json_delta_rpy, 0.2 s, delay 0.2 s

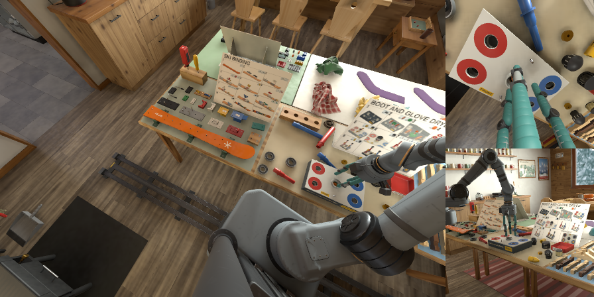R 483 -158 92, 0 0 -100, 100 1 0, 54. Base. Camera -12 205 828, 35 25 -90, 58 -81 0

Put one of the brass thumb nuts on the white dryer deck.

{"arm": {"position": {"x": 41.6, "y": -4.9, "z": -7.7}, "grip": 0.35}}
